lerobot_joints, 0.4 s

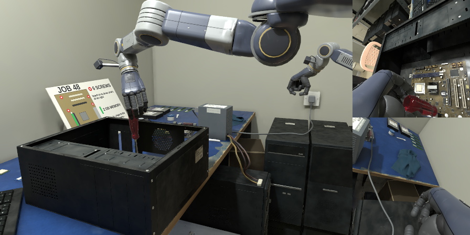R joints 69 60 -66 96 58 -77 4, 524 -341 192, 0 0 -100, 99 17 0, 8, tips 18 31 106, 18 63 108, 7 43 74, -10 40 66, -22 39 60. L joints 46 99 -114 44 109 -111 158, 481 457 201, 8 -15 -98, 97 -22 12, 22, tips 14 -29 124, 21 -69 125, 3 -65 125, -13 -62 121, -28 -65 109. Torso joints 664. Base. Camera -439 681 411, 90 -38 -24, -39 -92 -2
{"right_j1.pos": 69.3, "right_j2.pos": 60.4, "right_j3.pos": -65.8, "right_j4.pos": 96.3, "right_j5.pos": 57.7, "right_j6.pos": -77.2, "right_j7.pos": 3.9, "right_grip.pos": 8, "right_thumb_x.pos": 17.9, "right_thumb_y.pos": 30.6, "right_thumb_z.pos": 106.4, "right_index_x.pos": 17.9, "right_index_y.pos": 63.3, "right_index_z.pos": 108.2, "right_middle_x.pos": 6.6, "right_middle_y.pos": 43.1, "right_middle_z.pos": 73.5, "right_ring_x.pos": -10.2, "right_ring_y.pos": 40.1, "right_ring_z.pos": 65.6, "right_little_x.pos": -21.7, "right_little_y.pos": 38.9, "right_little_z.pos": 59.7, "left_j1.pos": 46.1, "left_j2.pos": 98.9, "left_j3.pos": -113.5, "left_j4.pos": 43.7, "left_j5.pos": 109.2, "left_j6.pos": -111.3, "left_j7.pos": 157.6, "left_grip.pos": 23, "left_thumb_x.pos": 14.4, "left_thumb_y.pos": -29.4, "left_thumb_z.pos": 124.0, "left_index_x.pos": 20.5, "left_index_y.pos": -68.5, "left_index_z.pos": 124.7, "left_middle_x.pos": 3.2, "left_middle_y.pos": -65.0, "left_middle_z.pos": 125.2, "left_ring_x.pos": -12.9, "left_ring_y.pos": -62.2, "left_ring_z.pos": 121.4, "left_little_x.pos": -27.9, "left_little_y.pos": -65.0, "left_little_z.pos": 108.9, "t1.pos": 663.8, "forward.pos": 0.0, "left.pos": 0.0, "turn_left.pos": 0.0}

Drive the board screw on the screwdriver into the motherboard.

{"right_j1.pos": 69.3, "right_j2.pos": 60.4, "right_j3.pos": -65.7, "right_j4.pos": 96.2, "right_j5.pos": 57.8, "right_j6.pos": -77.2, "right_j7.pos": 3.9, "right_grip.pos": 8, "right_thumb_x.pos": 18.0, "right_thumb_y.pos": 30.5, "right_thumb_z.pos": 106.4, "right_index_x.pos": 17.0, "right_index_y.pos": 63.5, "right_index_z.pos": 108.1, "right_middle_x.pos": 5.8, "right_middle_y.pos": 43.1, "right_middle_z.pos": 73.4, "right_ring_x.pos": -10.3, "right_ring_y.pos": 39.9, "right_ring_z.pos": 65.1, "right_little_x.pos": -21.3, "right_little_y.pos": 38.8, "right_little_z.pos": 59.3, "left_j1.pos": 44.7, "left_j2.pos": 96.1, "left_j3.pos": -113.3, "left_j4.pos": 37.3, "left_j5.pos": 112.0, "left_j6.pos": -113.3, "left_j7.pos": 162.9, "left_grip.pos": 8, "left_thumb_x.pos": 18.8, "left_thumb_y.pos": -65.5, "left_thumb_z.pos": 108.0, "left_index_x.pos": 19.9, "left_index_y.pos": -41.1, "left_index_z.pos": 113.8, "left_middle_x.pos": 4.5, "left_middle_y.pos": -54.5, "left_middle_z.pos": 120.2, "left_ring_x.pos": -12.9, "left_ring_y.pos": -62.6, "left_ring_z.pos": 121.4, "left_little_x.pos": -27.8, "left_little_y.pos": -65.6, "left_little_z.pos": 108.9, "t1.pos": 663.7, "forward.pos": 0.0, "left.pos": 0.0, "turn_left.pos": 0.0}
